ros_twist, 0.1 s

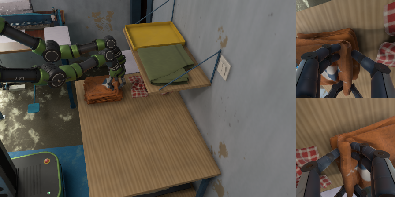R 701 85 944, -10 -5 -99, -97 23 8, 20, tips 0 -19 145, 12 18 147, -12 18 146. L 729 212 941, -18 -5 -98, 93 -33 -16, 21, tips 0 20 145, 12 -18 146, -12 -18 147. Base. Camera 450 -1131 2057, 26 67 -70, 95 -31 6

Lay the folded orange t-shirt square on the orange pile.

right_twist: {linear: {x: 0.015, y: -0.008, z: 0.002}, angular: {x: 0.00, y: -0.07, z: 0.01}}
right_gripper: {position: 0.036}
right_thumb: {thumb_x: 0.000, thumb_y: -0.016, thumb_z: -0.002}
right_index: {index_x: 0.000, index_y: 0.014, index_z: 0.000}
right_middle: {middle_x: 0.000, middle_y: 0.015, middle_z: 0.001}
left_twist: {linear: {x: 0.012, y: -0.003, z: -0.005}, angular: {x: -0.03, y: -0.08, z: 0.00}}
left_gripper: {position: 0.036}
left_thumb: {thumb_x: 0.000, thumb_y: 0.011, thumb_z: -0.002}
left_index: {index_x: 0.000, index_y: -0.011, index_z: -0.003}
left_middle: {middle_x: 0.000, middle_y: -0.013, middle_z: 0.001}
cmd_vel: {linear: {x: 0.000, y: 0.000}, angular: {z: 0.00}}
